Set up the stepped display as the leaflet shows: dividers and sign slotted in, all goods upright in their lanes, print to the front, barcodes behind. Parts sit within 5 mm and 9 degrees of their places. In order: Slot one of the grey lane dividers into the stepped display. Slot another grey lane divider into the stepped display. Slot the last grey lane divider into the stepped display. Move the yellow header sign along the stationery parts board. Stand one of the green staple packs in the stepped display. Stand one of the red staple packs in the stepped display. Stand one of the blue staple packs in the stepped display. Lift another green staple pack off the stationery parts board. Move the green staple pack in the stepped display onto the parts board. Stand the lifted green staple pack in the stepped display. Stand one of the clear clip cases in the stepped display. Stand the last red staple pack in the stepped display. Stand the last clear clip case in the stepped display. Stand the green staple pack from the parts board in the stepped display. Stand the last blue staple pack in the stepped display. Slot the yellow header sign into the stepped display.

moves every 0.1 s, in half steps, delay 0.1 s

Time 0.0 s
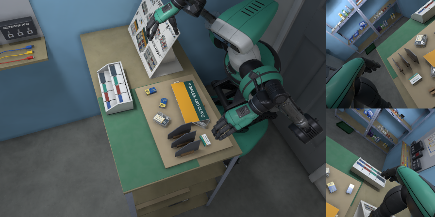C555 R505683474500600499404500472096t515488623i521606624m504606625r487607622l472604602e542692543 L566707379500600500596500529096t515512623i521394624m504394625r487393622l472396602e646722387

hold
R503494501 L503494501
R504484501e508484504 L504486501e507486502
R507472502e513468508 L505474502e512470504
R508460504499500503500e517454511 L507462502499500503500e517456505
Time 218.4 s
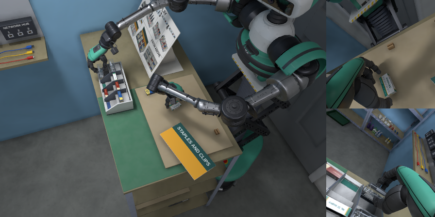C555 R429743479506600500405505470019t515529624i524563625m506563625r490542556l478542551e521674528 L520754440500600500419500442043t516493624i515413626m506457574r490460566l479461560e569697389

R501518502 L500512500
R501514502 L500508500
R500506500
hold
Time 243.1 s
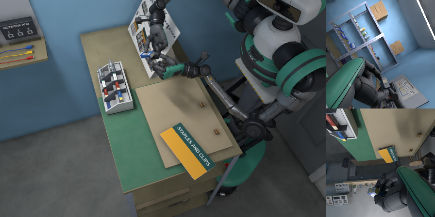C555 R489689453465487407545584471009t515534624i524558625m506559626r490542556l478542551e549668570 L492688443416477550551503586013t516473624i515435625m507455563r490457556l478458551e605743403

B500511500
B500511500
B500511500
B500511500
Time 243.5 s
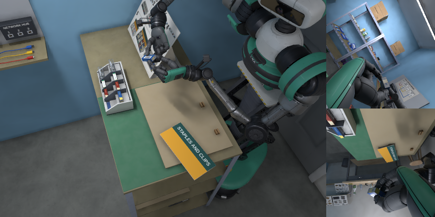C555 R491689448465487407545584471009t515534624i524558625m506559626r490542556l478542551e550668566 L494688439416477550551503586013t516473624i515435625m507455563r490457556l478458551e607743399

B500511500
B499511500
B499510500
B500510500
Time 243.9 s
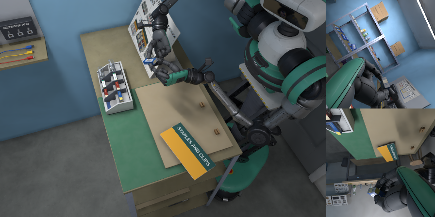C555 R492689444465487407545584471009t515534624i524558625m506559626r490542556l478542551e552668561 L495688435416477550551502586013t516473624i515435625m507455563r490457556l478458551e609743395

B500510500
B500510500
B500509500
B500508500
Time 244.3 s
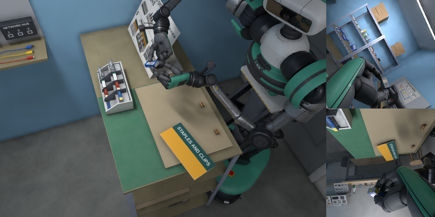C555 R494689440465487407545584471009t515534624i524558625m506559626r490542556l478542551e553668557 L497688431416477550551503586013t516473624i515435625m507455563r490457556l478458551e610743391

B500507500
B500507500
B500506500
B500505500
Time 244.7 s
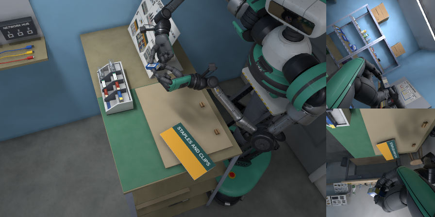C555 R495689437465487407545584471009t515534624i524558625m506559626r490542556l478542551e554668554 L498688428416477550551503586013t516473624i515435625m507455563r490457556l478458551e611743388

B500504500
B500504500
hold
B500502500
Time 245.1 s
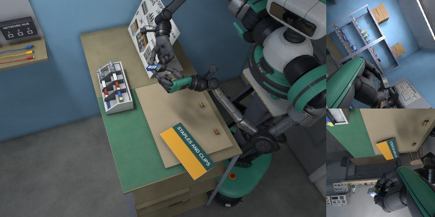C555 R496689435465487407545584471009t515534624i524558625m506559626r490542556l478542551e555668552 L499688426416477550551503586013t516473624i515435625m507455563r490457556l478458551e612743386

hold
hold
hold
hold
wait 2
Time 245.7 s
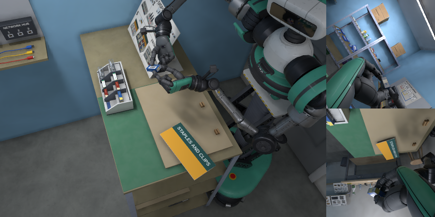C555 R496689435465487407545584471009t515534624i524558625m506559626r490542556l478542551e555668552 L499688426416477550551503586013t516473624i515435625m507455563r490457556l478458551e612743385

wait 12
Lt499489498i501512497
Lt500495499i501506499
Lt501500500i501500500
L500500500t500501500i500499500
Lt500502500i500499500
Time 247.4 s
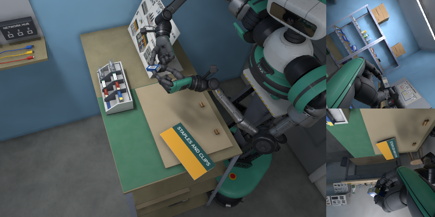C555 R496689435465487407545584471009t515534624i524557625m506559626r490542556l478542551e555668552 L499688426416477550551503586014t516474624i516434626m507455563r490457556l478458551e612743385

Lt500502500i500498500
Lt499503500i500497500
Lt500505500i500494500m500501505r500501502l500501501
Lt499505500m500501506r500502506l501502505
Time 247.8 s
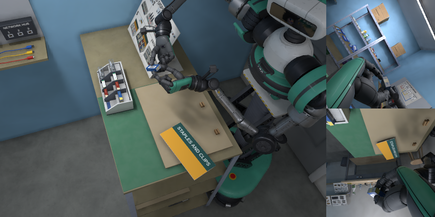C555 R496689435465486407545584471009t515534624i524557625m506558626r490542556l478542551e555668552 L499688426416477550551503586018t516476624i516431626m507455563r490457556l478458551e612743385

Li500496500m500500506r500501504l500502504
Lm500500506r500503504l500501506
Lm500500505r500502504l500501504
Ll501501504
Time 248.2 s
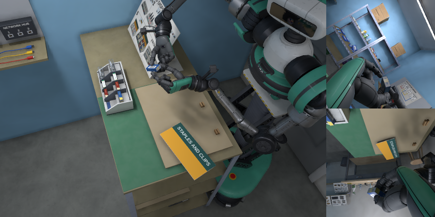C555 R496689435465487407545584471009t515534624i524557625m506558626r490542556l478542551e555668552 L499688426416477550551503586025t515481624i515425626m507456570r490459561l478460556e612743385

R503502508501500502500 L507500495m500500502
R507504519501500504500 L518504490r500499502
R502508523504498511500 L526508484499500498500
R494512519508496523500 L531510480497498497500
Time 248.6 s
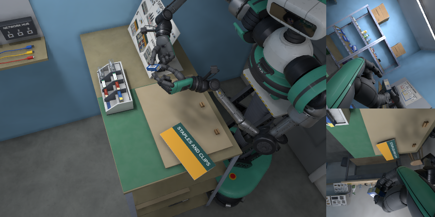C555 R496690437465487407544585471009t515534624i524557625m506558626r490542556l478542551e557669553 L500689425416477550551503586025t515481624i515425626m507456574r490460565l479461560e614743384

R482518509515494535500 L528514477494496494500
R471520502518492545500 L526520476490496491500
R465522497521490548500 L521524476486494486500
R467522497521488548500 L517526475483492481500e511496466
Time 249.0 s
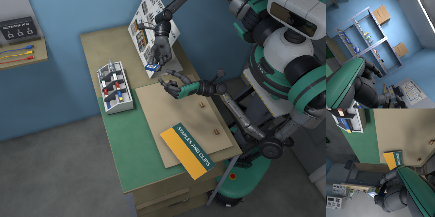C555 R493693439473487405523595481009t515534624i524557625m506558626r490542556l478542551e557669553 L506692421415483549549504587025t515481624i515425626m507456574r490460566l479461560e620745380

R467520497523486547500 L515528478479492478500e505492466
R467520497525486546500 L515528478477492478500
R466520495527486546500 L515528478477492476500
R466520495526484544500 L515528476477494476500
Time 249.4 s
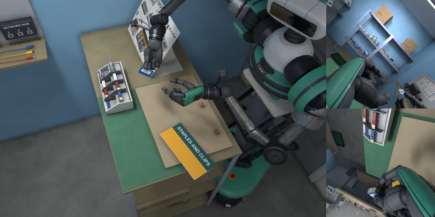C555 R486698439486497401490599498009t515534624i524557625m506558626r490542556l478542551e553668550 L510698415411503545545510589025t515481624i515425626m507456574r490460566l479461560e622744373

R467518497528484543500e483482476 L515528476477496476500
R467518497530482542500 L512528474477496476500
R468516494531482540500 L513528476479496476500
R468518494532482537500 L513528476479498476500
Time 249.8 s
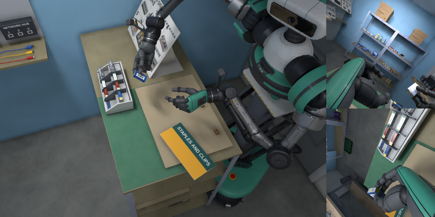C555 R479703438498514401458590514009t515534624i524557625m506558625r490542556l478542551e549665545 L513706410412526539544517588025t515481624i515425626m507456574r490460566l479461560e623742368

R468518494532480537500 L513530476478498474500e494488472
R468518494534478537500 L513530476478498474500
R468518492536478536500 L513528476478500474500
R468516492535478534500e480482461 L513528476480502473500
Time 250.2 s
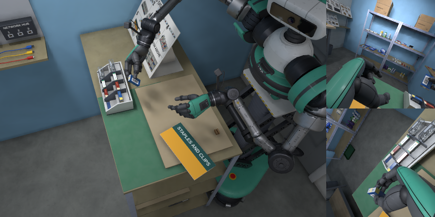C555 R473708437506538408432570524009t515534624i524557625m506558625r490542556l478542551e545663538 L516713405418548532547522586025t515481624i515425626m507456574r490460566l479461560e622740363

R469516492537476532500e482482460 L512528474480502473500
R469516492539476531500e483480457 L510530475480502473500
R469518492538476529500 L510530475480504473500
R469518492539476526500 L511530477480506473500
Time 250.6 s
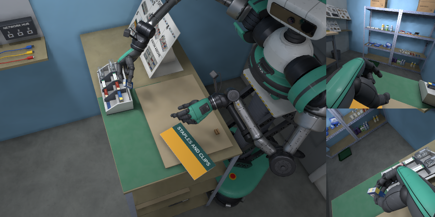C555 R466713436510563423414544525009t515534624i524557625m506558625r490542556l478542551e540659530 L519720400430567525553524582025t515481624i515425626m507456574r490460566l479461560e621737359

R469522492540476524500t501511497i498493497m500494497r500501500 L511530477482506472500
R471520489542474523500 L511530477482506472500
R471520489542474523500 L510530475482508474500
R471520489543474521500e486492437 L510530475482508474500
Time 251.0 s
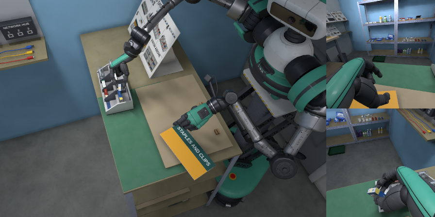C555 R460718435509584447404521517009t515533624i523557625m506558625r490543556l478542551e537658519 L522727394446582518561523576025t515481624i515425626m507456574r490460566l479461560e620734355

R471520489545474518500e490494436 L512530474484508472500
R471518489544474516500e489502434 L511532477484508472500
R471520489544474516500e489516438 L511530477486510471500
R471522489545472514500e489530432 L511532477486512471500
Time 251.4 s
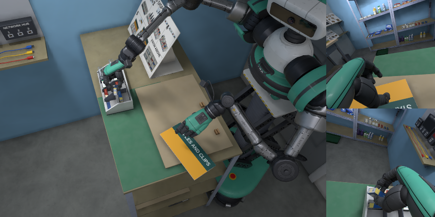C555 R453723434504597478400505501009t515533624i523557625m506558625r490543556l478542551e534657506 L525734389465593510570519569025t515481624i515425626m507456574r490460566l479461560e619732352

R471524489544474510500 L510530475486512473500
R471530491543476508500 L510532475486512473500
R474534492534482507500 L510526480489510476500
R479544495523488505500 L509524482491508480500e496486489
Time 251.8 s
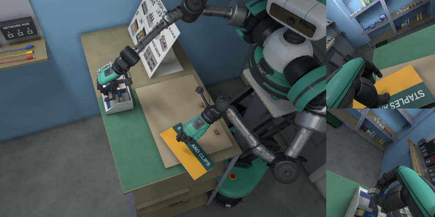C555 R447728433498599510402500482009t515533624i523557625m506558625r490543556l478542551e532664491 L528741384485599503579510561025t515481624i515425626m507456574r490460566l479461560e617730349

R485544499512494504500t501513496i499495498m500495498 L504518488495508485500
R489534500 L504512492496506489500
R494520500
hold
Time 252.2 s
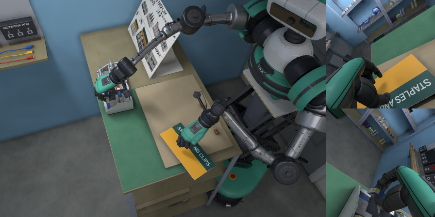C555 R443737433495598521403501476009t515534624i523557625m506558625r490543556l478542551e533671483 L530745381497600499583503556025t515481624i515425626m507456574r490460566l479461560e616727348

hold
hold
R501500502 L500500500t500503501i500496500m499500502
Lt500516501i500480498m499495515r499500503l500500502
Lt498533497i502462491m498470536r498490530l500499518
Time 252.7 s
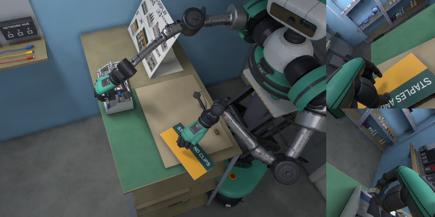C555 R443738433495598521403500476009t515534624i523557625m506558625r490543556l478542551e533672482 L530745381498600499583503556026t515482624i515424626m506456575r490460566l479461560e616727348

Lt499543488i505455484m498440536r495453549l496476541
Lt499536484m499429518r496417534l490435536
Lt501522485i504483489m500443497r499427509l490421507
Lt501510491m500470492r502461492l493442483
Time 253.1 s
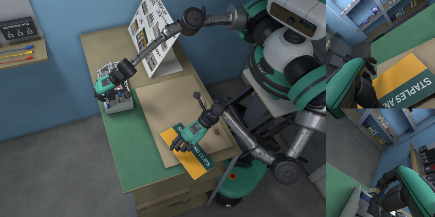C555 R443738433495598521403500477009t515534624i523557625m506558625r490543556l478542551e533672483 L530745381498600499583503556096t514526616i519377612m504400616r486414616l474435604e616727348

Lr502485492l500475481
Lt501500500i500499500m500499500r501494497l502495495
R502500499502498499500 L502504499t500494506i500506506m500507506r500502503l503504505
R502504499504498499500 L504510499t500489509i500511510m500511509r500504504l502505505
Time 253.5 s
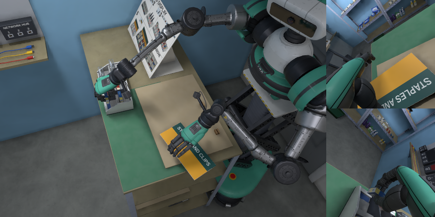C555 R443738433495598521403500477009t515534624i523557625m506558625r490543556l478542551e533672483 L530745381498600499583503556096t515536607i521370607m504371609r488372607l469377586e616727348

R501512497504498499500e499522492 L504514499500498500500t500495504i500502501m500501500r500505504l501502502
R502516499504498499500 L503516497t500494503i500503501m500501500r500505504l501502502
R501522502504498499500 L505518496500498500500t500500499i500504502m500503502
R499524503 L505518496t500499500i500504504m500504504
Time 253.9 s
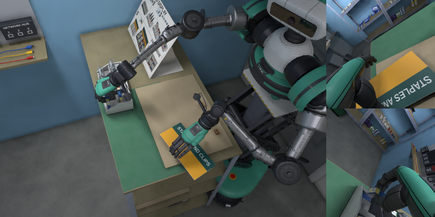C555 R443740433496597524403502475009t515534624i523557625m506558625r490543556l478542551e533675481 L531748380498600499582503557096t515528614i521377612m504376613r488378612l471382591e618728348

R501528502497500499500 L504520499500498500500i500503503m500503503
R499530503 L504522499
R499530503496500499500 L502524499t500500501
R500526500496500499500 L502526499t500499501
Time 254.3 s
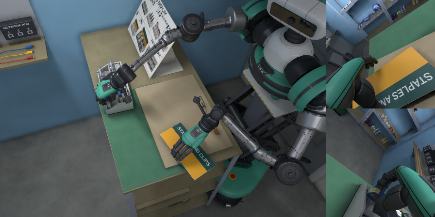C555 R443746433497597523403503475009t515534624i523557625m506558625r490543556l478542551e533679480 L532752380498600499582502558096t515526614i521381616m504381617r488380614l472384593e620729348

R500518500496500499500 L501524502i500502501m500501501
R502514499 L500518500i500501500m500501500
R500508500 L500510500i500499500m500500499
Li500499499m500499499
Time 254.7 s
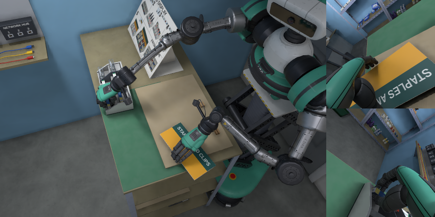C555 R443751433497598520403503474009t515534624i523557625m506558625r490543556l478542551e533681480 L532757380498600498582502558096t515525615i521383617m504382618r488380614l472384593e622730348

Lm500499500
hold
Rt500512496i499495499 L500500500
hold
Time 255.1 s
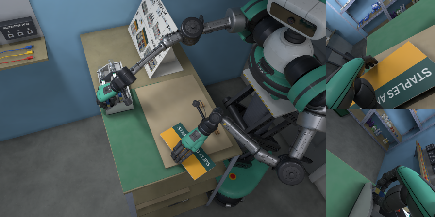C555 R443751433497598520403502474009t515534624i523557625m506558625r490543556l478542551e533682480 L532758380498600498582503558096t515525615i521382616m504381617r488380614l472384593e622730348

Rt500509498i500496499m500496499 Lt500498502i500501502m500504503r500504503l500503503
Rt500502499i500499499m500499499 Lt500495503i500503503m500505504r500506504l500504504
Rt500499500i500500499m500500499 Li500505503m500506503r500506504l500505504
Rt500498500i500501500m500501500 Li500508504m500506503r500506503l500505504
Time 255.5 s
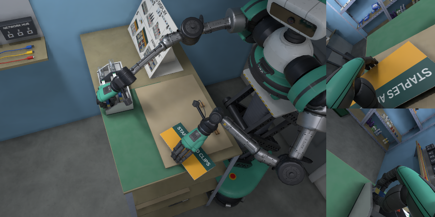C555 R443751433497598520403502474011t514533624i524558625m507559625r490543556l478542551e533682480 L532758380498600498582503558096t515522618i521384618m504385621r488385617l472387596e622730348

Rt500498500i500502500m500502500 Lt500498501m500506503r500506503l500504503
Rt500498500i500503500m500502500 Lt500498501i500504503r500505503l500504503
Lt500498501i500499499m500505502r500504502l500506504
Rt501500500i500502500m500503500r500498503l500498504 Lt500502499m500505502r500505501l500506504
